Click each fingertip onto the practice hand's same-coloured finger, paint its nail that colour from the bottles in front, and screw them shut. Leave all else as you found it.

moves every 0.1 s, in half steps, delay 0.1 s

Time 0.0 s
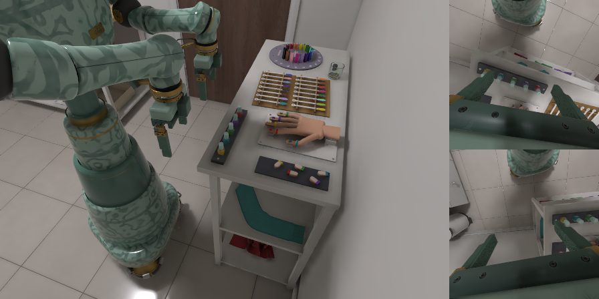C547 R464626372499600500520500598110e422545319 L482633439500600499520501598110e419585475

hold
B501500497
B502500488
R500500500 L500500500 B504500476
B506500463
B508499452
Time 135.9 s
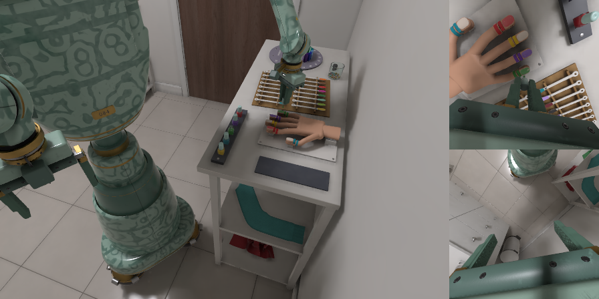C547 R418616321499600501581500559110e352543298 L549655451500600500449500586015e517545486

L478522500
L489518501
L496510502
L500506500
L504506498
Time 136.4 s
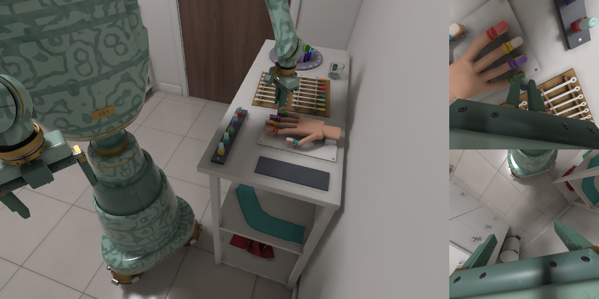C547 R418616321499600501581500559110e352543298 L545659451501600500449500586015e516548486

L506506499
L506506499
hold
L508498498
L511488499
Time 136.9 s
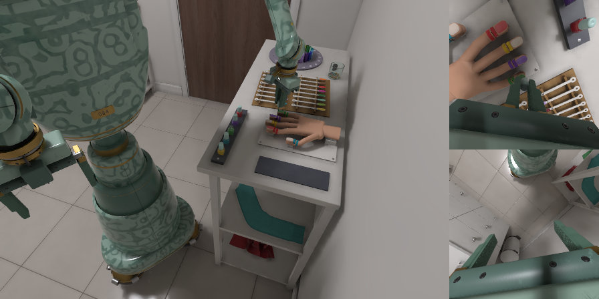C547 R418616321499600501581500559110e352543298 L546659451499600500449499586015e516548487

L514480502
L517478503
L510486502
hold
hold
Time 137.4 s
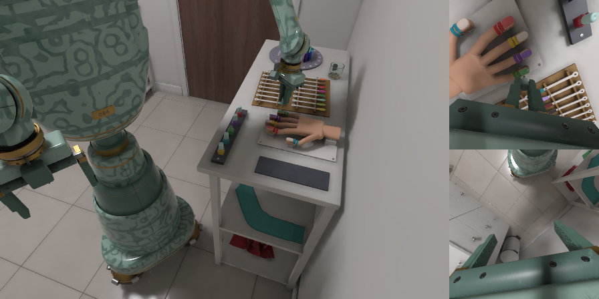C547 R418616321499600501581500559110e352543298 L549655451500600500449500586015e517545485

hold
L495510498
L492518497
L494520496
L497514499
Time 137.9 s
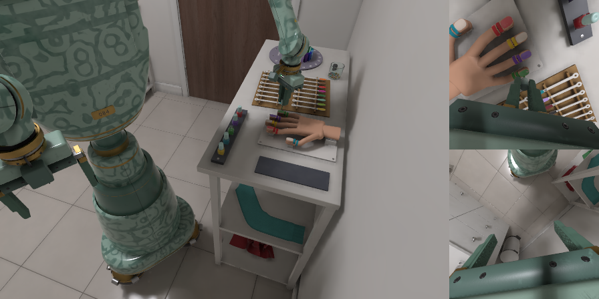C547 R418616321499600501581500559110e352543298 L548658451500600500449500586015e516549487

L497510499
L498504501
L495504503
L492504502
L488504504
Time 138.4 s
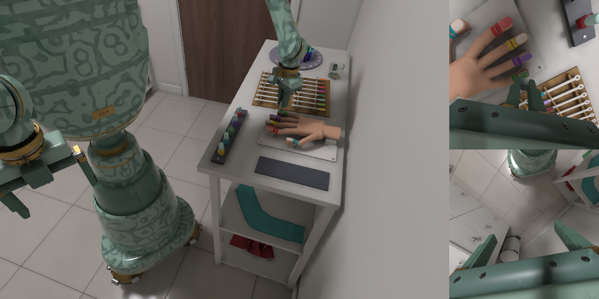C547 R418616321499600501581500559110e352543298 L548658450501600500449501586015e516549487

L487504504
L487504504
L488504504
L491504504
L491504504
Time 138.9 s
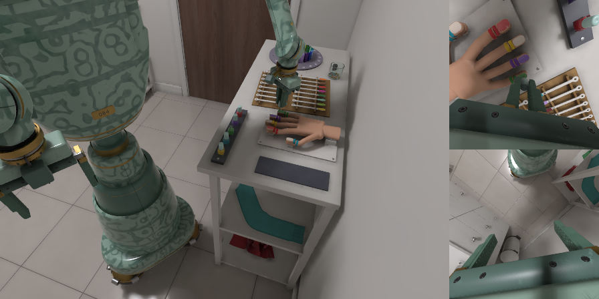C547 R418616321499600501581500559110e352543298 L546659451501600500449501586015e516547486

hold
hold
L499494503
L504486503
L515480499e504484491
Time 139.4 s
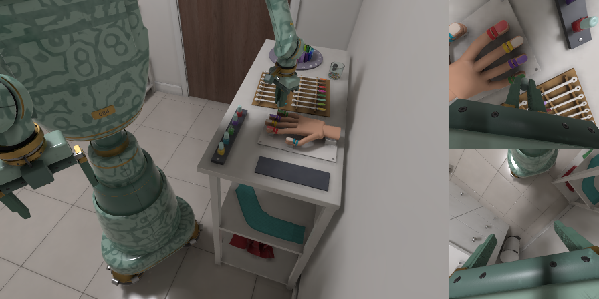C547 R418616321499600501581500559110e352543298 L546658451500600500449500586015e517546486

L522482500
L516488501
L506496499
hold
hold
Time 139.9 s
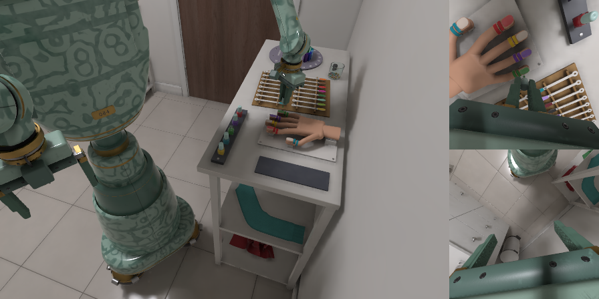C547 R418616321499600501581500559110e352543298 L549655451500600500449500586015e517545485

L478498491
L452498479
L425498466
L407498457
L398498453
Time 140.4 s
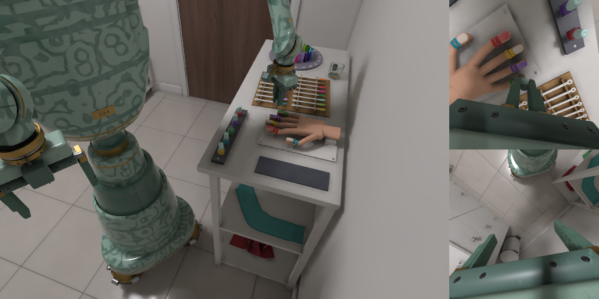C547 R418616321499600501581500559110e352543298 L538655446500600500449500586015e518541483

L398498453
L396498454
L396498454
L402498457
L416500462
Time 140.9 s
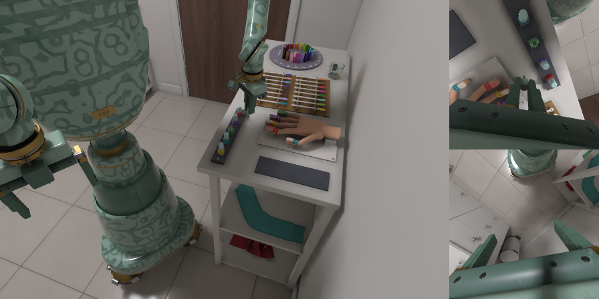C547 R418616321499600501581500559110e352543298 L511654434500600501449500586015e516553487

L442510473
L468520485
L488516495
hold
hold
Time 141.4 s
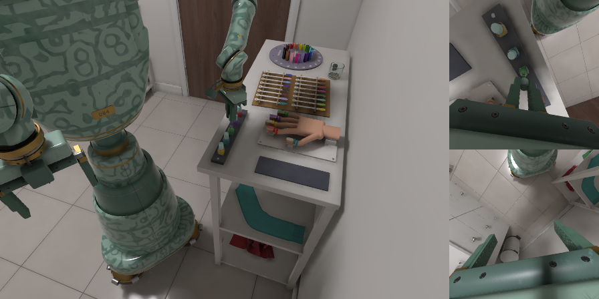C547 R418616321499600501581500559110e352543298 L501657429500600500449500586015e510569493

hold
L501514502
L501530502
L498534501
L498528501
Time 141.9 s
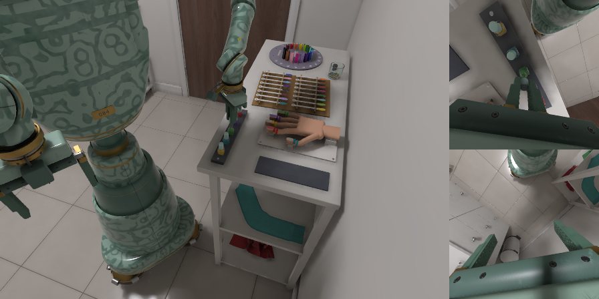C547 R418616321499600501581500559110e352543298 L501661429500600501449499586015e507574493

L500520500
L500516500
L500512500
L498510501500508500500
L500504500500548500500
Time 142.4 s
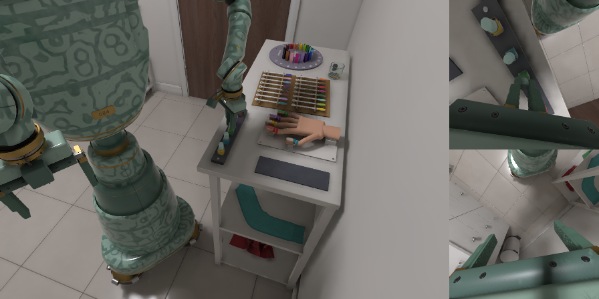C547 R418616321499600501581500559110e352543298 L501666429500600500449500586015e505578493

L498504501500590500500
L500504500500614500500
L499504503501620502500
L499504503501620502500
L499504503502620499500
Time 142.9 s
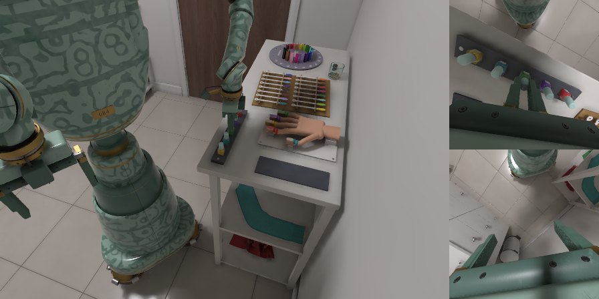C547 R418616321499600501581500559110e352543298 L501666429500600500532500595015e508575492

L499504503502620499500
L499504503500620500500
L501504502500620500500
L501504502502620499500
L501504502502620499500
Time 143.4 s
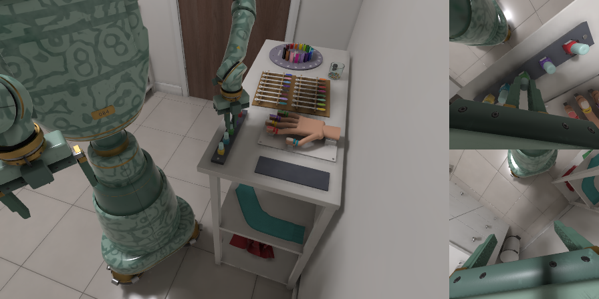C547 R418616321499600501581500559110e352543298 L501666429500600500598500518015e510573490

L501504502502620499500
L501504502500620500500
L501504502500620500500
L501504502500620500500
L501504502500620500500
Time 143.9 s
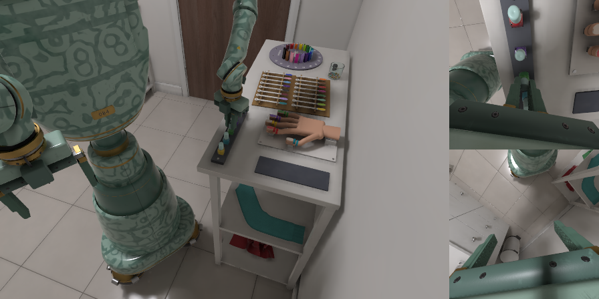C547 R418616321499600501581500559110e352543298 L501666429500600500563500423015e511572489

L501504502500620500500
L501504502500620500500
L501504502500620500500
L501504502500620500500
L501504502500620500500
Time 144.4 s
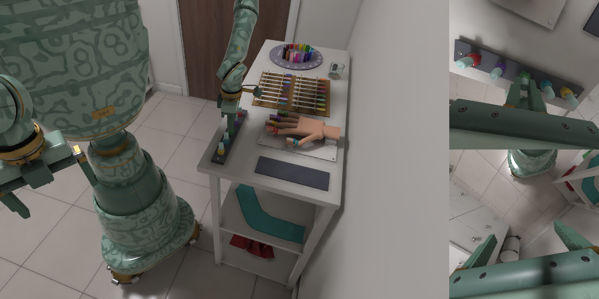C547 R418616321499600501581500559110e352543298 L501666429500600500462500407015e512571488

L501504502500620500500
L501504502500620500500
L500504500500622500500
L500504500500622500500
L500504500500612500500
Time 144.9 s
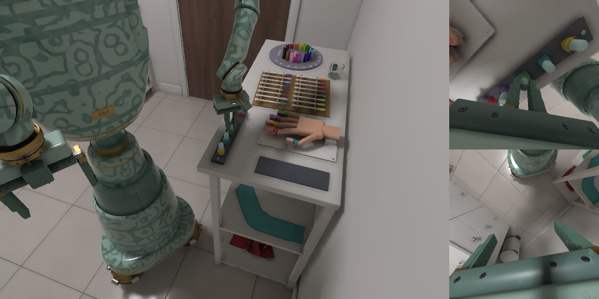C547 R418616321499600501581500559110e352543298 L501666429500600500401500489015e513570487

L500504500500572500500
hold
L500504500500506500500
hold
hold
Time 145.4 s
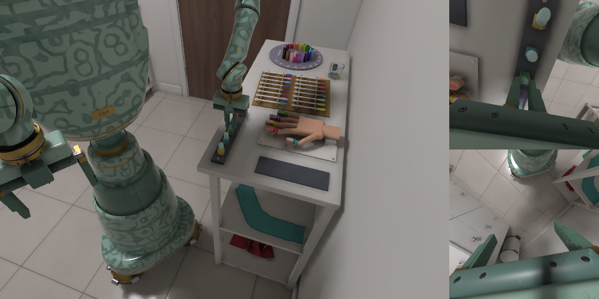C547 R418616321499600501581500559110e352543298 L501666429500600500405500531015e513570487

L500504500500500500510
hold
hold
L498500501
L498498501500492500500
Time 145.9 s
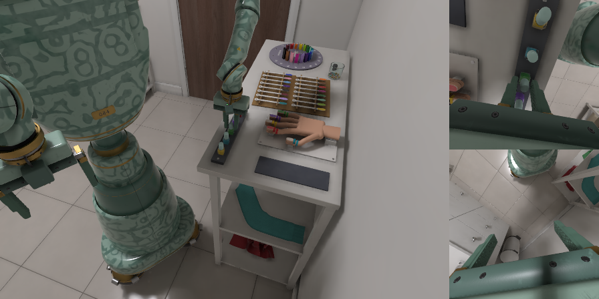C547 R418616321499600501581500559110e352543298 L501667429500600500405500532025e513570487

L498498501500450500500
L500498500500406500500
L500498500500382500500e495506507
L500498500500376500500
L499498503500376500500
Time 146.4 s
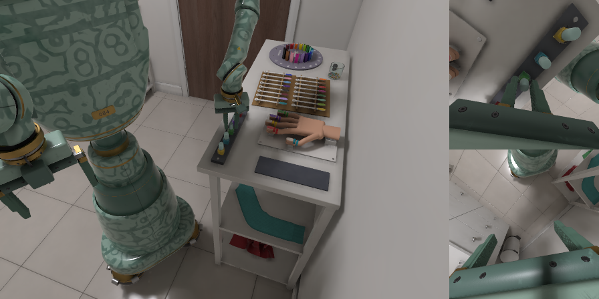C547 R418616321499600501581500559110e352543298 L501667429500600500406500466025e512571488

L500496500499376498500
L500498500500376500500
L500500500500376500500
L499500503500376500500
L500500500499378498500
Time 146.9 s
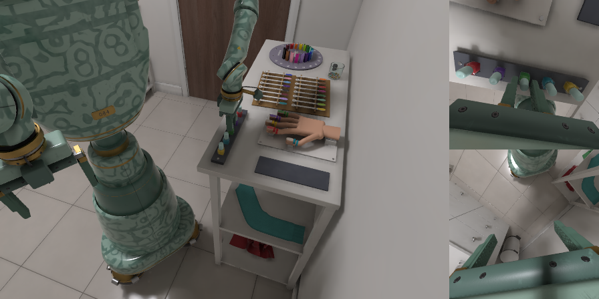C547 R418616321499600501581500559110e352543298 L501667429500600500490500401025e511572489

L500500500500378500500
L500500500500376500500
L500498500500376500500
L498498501500376500500
L498500501500376500500
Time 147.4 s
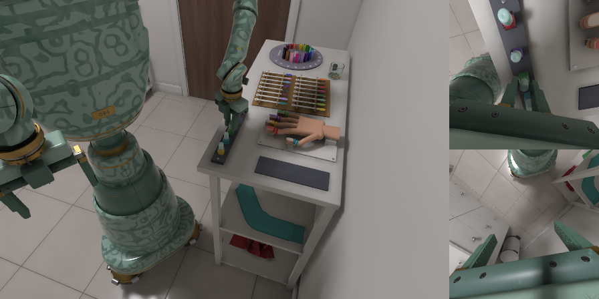C547 R418616321499600501581500559110e352543298 L501666429500600500584500446025e511572489

L500500500500376500500
L500500500500376500500e490512507
L500500500500376500500
L498500501500376500500
L500498500499376498500
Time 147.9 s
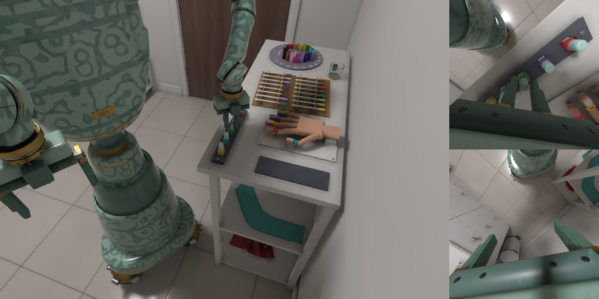C547 R418616321499600501581500559110e352543298 L501667429500600500585500552025e509575491

L498500501499378498500
L500500500500386500500
L500500500500426500500
L500498500500470500482
hold
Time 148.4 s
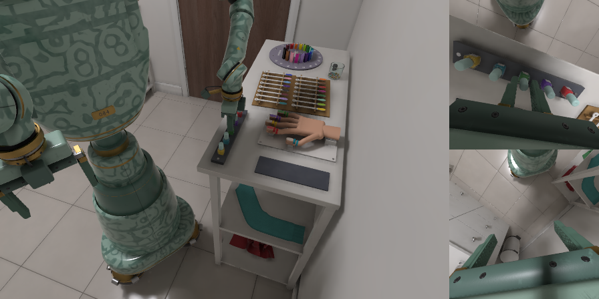C547 R418616321499600501581500559110e352543298 L501667429500600500514500599025e507576492

hold
hold
L500500500500508500500
L500500500500550500500
L498500501500596500500
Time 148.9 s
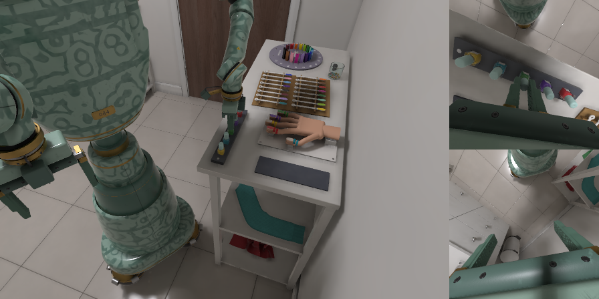C547 R418616321499600501581500559110e352543298 L501667429500600500519500598015e508576492

L498500501500618500500
L498500501500622500500
L500500500501624502500
L500500500501624502500
L498500501501624502500
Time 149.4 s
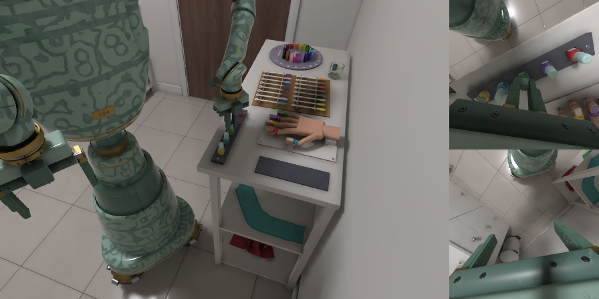C547 R418616321499600501581500559110e352543298 L501667429500600500595500531015e510574490

L499500503500624500500
L499500503500624500500
L498500501502624499500
L498500501502624499500
L499502503502622499500
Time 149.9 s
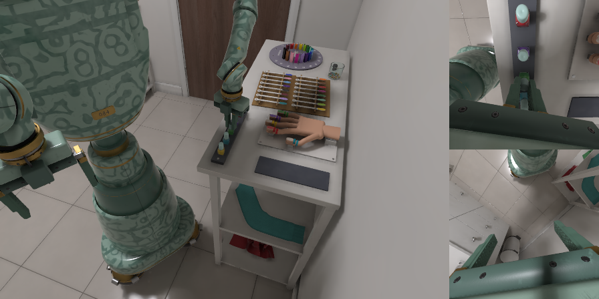C547 R418616321499600501581500559110e352543298 L501667429500600500570500429015e511572489

L501502502500622500500
L501502502501624502500
L501502502503624501500
L501502502502624499500
L501502502500624500500
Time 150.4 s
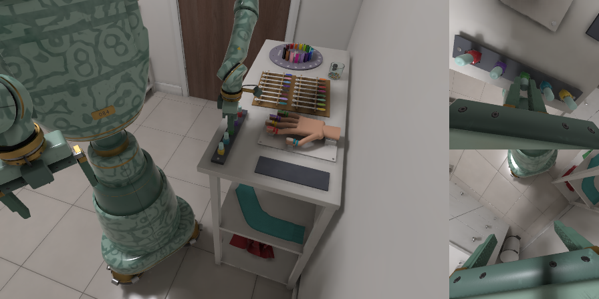C547 R418616321499600501581500559110e352543298 L501667429500600500467500405015e512571488

L501502502500624500500
L501502502500624500500
L501502502500626500500
L500502500499626498500
L500502500500620500500
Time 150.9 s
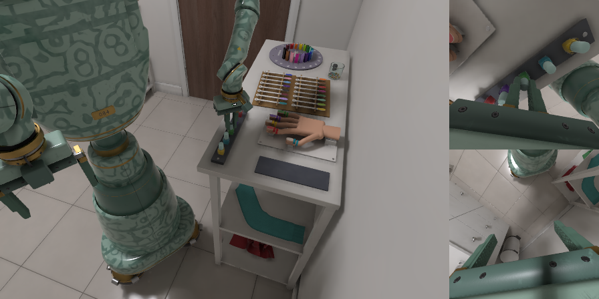C547 R418616321499600501581500559110e352543298 L501667429499600500401499486016e513570487

L500502500500580500500
hold
hold
hold
L500502500500506500510
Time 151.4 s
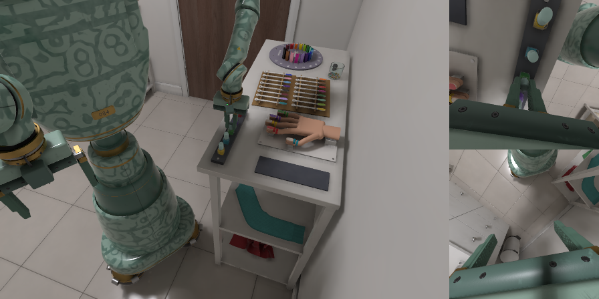C547 R418616321499600501581500559110e352543298 L501667429500600500404500529015e513570487

hold
hold
hold
L498488501
L498468501
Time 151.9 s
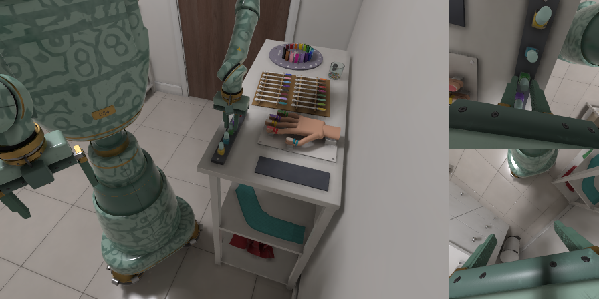C547 R418616321499600501581500559110e352543298 L501667429500600500405500532025e513570487

L495458485500502500503
L486464458500508500500
L479478441500514500500e495554480
L480492443500514500500
L486500462500510500500
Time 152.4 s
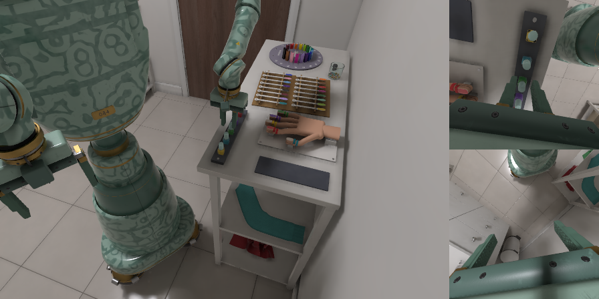C547 R418616321499600501581500559110e352543298 L498659421500600500408500538028e513576484

L494502483
L498500496
hold
hold
L500514500
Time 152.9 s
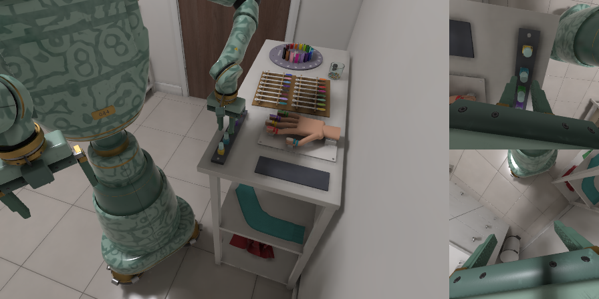C547 R418616321499600501581500559110e352543298 L496660417500600500409500541028e513578483

L500528500
L498534501
L498530501
L500518500
L500506500500500500479
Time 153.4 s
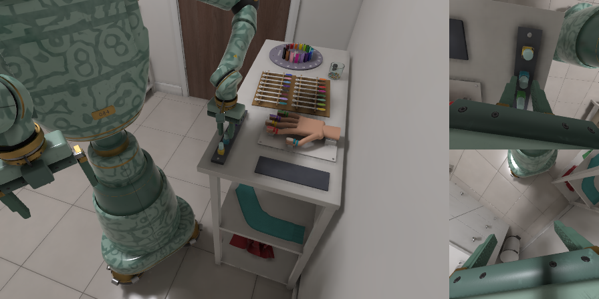C547 R418616321499600501581500559110e352543298 L496667417499600500409500541028e511583482

hold
hold
hold
L501500502500492500500
L501500502500452500500
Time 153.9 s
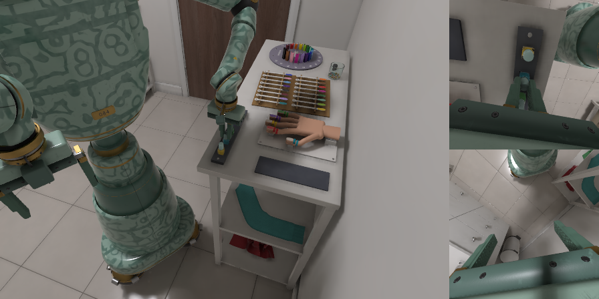C547 R418616321499600501581500559110e352543298 L496667417499600500409500541015e511583482

L498500501499408498500
L498500501501384497500
L498500501500380500500
L500500500500380500500
L501500502500380500500e488512508
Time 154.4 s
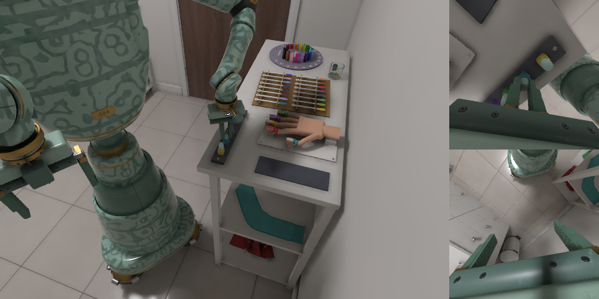C547 R418616321499600501581500559110e352543298 L496667417500600500410500457015e510584483

L501500502500380500500
L499500503500382500500
L499500503502382499500
L500500500502380499500
L500500500500380500500
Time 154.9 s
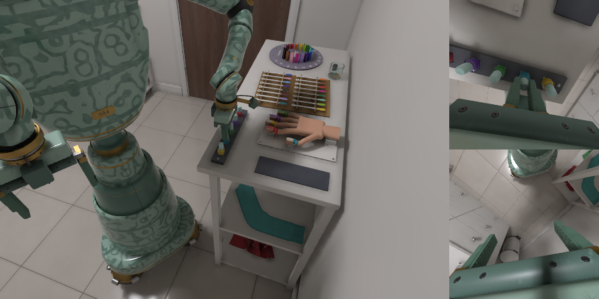C547 R418616321499600501581500559110e352543298 L496667417500600500494500400015e507587484

L501500502500380500500
L499500503500382500500e486516507
L499500503500382500500
L499500503500380500500
L501500502502380499500
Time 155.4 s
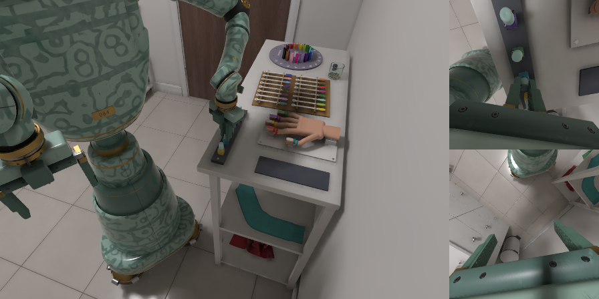C547 R418616321499600501581500559110e352543298 L496666417500600499585500447015e504590486

L500500500502380499500
L498500501500382500500e480518505
L499500503500382500500
L499500503500380500500
L498500501500380500500
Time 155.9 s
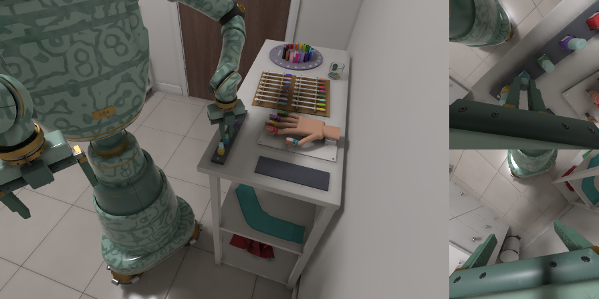C547 R418616321499600501581500559110e352543298 L496666417500600500587500549015e500594487

L498500501500380500500e476522505
L498500501500380500500
L498500501500382500500
L498500501500382500500e471524505
L498500501500388500500
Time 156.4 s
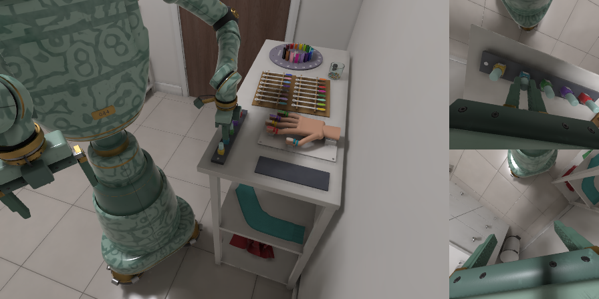C547 R418616321499600501581500559110e352543298 L496666417500600500498500600015e493600488

L498500501500428500500
L498500501500472500510
hold
hold
hold
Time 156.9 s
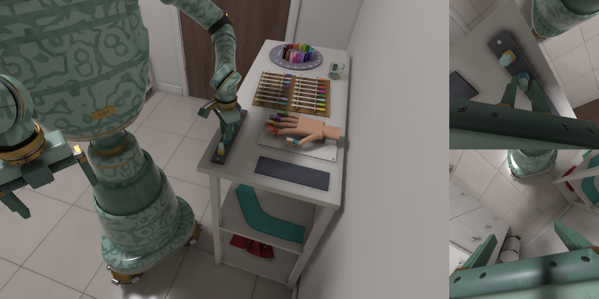C547 R418616321499600501581500559110e352543298 L496666417500600500456500590025e491601488

hold
hold
L500498500500548500500
L502498499500596500500
L502498499500618500500e526478498
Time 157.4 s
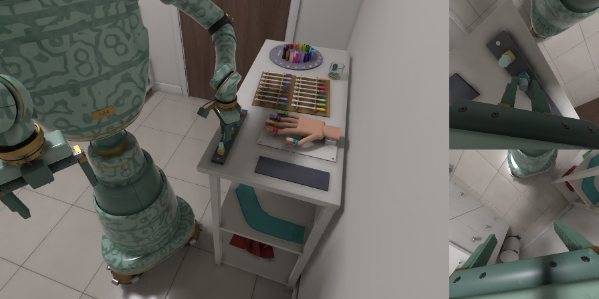C547 R418616321499600501581500559110e352543298 L496666417500600500477500597025e494599488

L500500500500620500500
L498500501501620502500
L500498500501620502500e522480496
L500498500501620502500
L500500500500620500500
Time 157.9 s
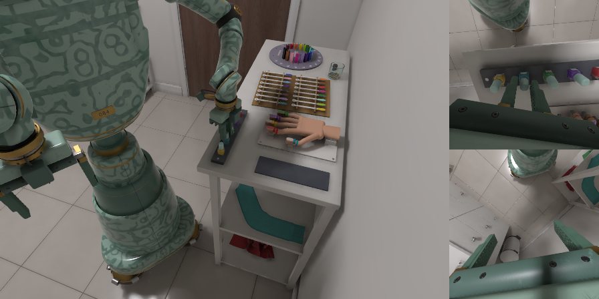C547 R418616321499600501581500559110e352543298 L496666417500600500575500566025e500594487

L500500500500620500500
L500498500500622500500e514486497
L501498502501622502500
L500500500501620502500
L500500500500620500500
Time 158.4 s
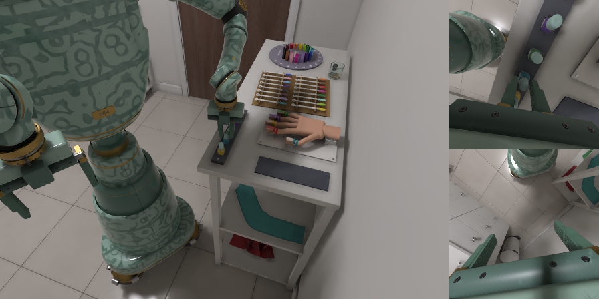C547 R418616321499600501581500559110e352543298 L496666417500600500593500464025e504590486

L500500500500620500500
L498498501500620500500
L498498501500620500500e507492496
L500500500500620500500
L500500500500620500500
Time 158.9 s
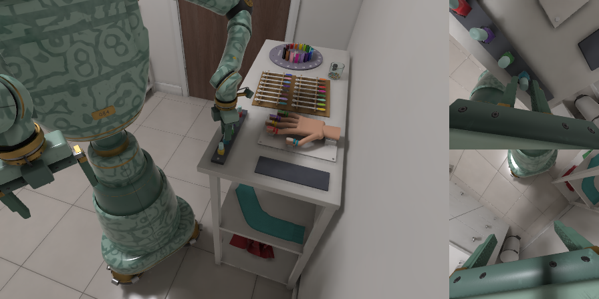C547 R418616321499600501581500559110e352543298 L496666417500600500512500401025e507587484

L500498500500620500500
L500498500500612500500
L500500500500572500500
L498500501500528500482
hold
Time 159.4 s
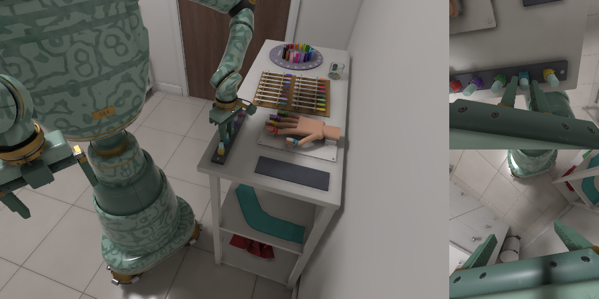C547 R418616321499600501581500559110e352543298 L496666417500600500433500426025e509585483

L500498500500500500500
hold
L500500500500492500500
L500500500500452500500
L500498500500408500500
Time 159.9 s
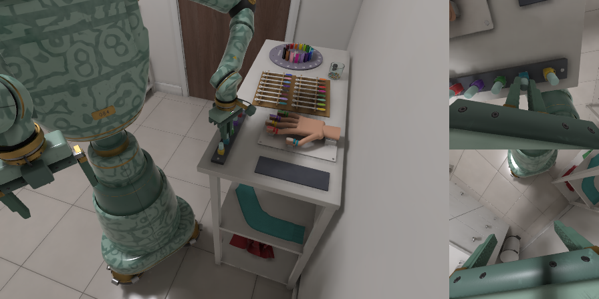C547 R418616321499600501581500559110e352543298 L496666417500600500437500423015e509585483

L499498503500384500500e488512508
L498498501500380500500
L498500501500380500500
L500500500500380500500
L498500501500380500500
